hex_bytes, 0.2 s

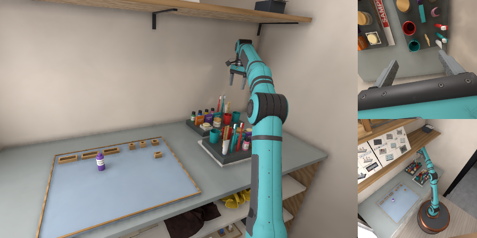R 374 285 1151, 0 100 -1, -49 0 87, 90. Camera 557, 2 42 91, 100 -5 0

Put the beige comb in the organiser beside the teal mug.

done
